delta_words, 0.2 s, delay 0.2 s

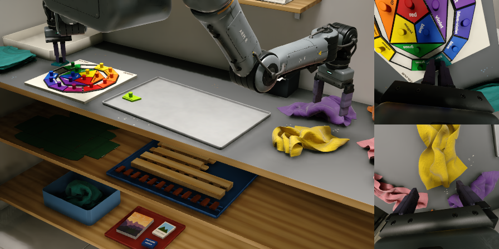R 434 644 1376, 0 100 0, -54 0 84, 94. L -474 697 1872, 1 100 0, -96 1 -27, 13. Base. Camera 768, 1 46 89, 100 -2 0

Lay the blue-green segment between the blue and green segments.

R right 0 L left 10 down 7 away 7 ccw 3 close 13 B500500500
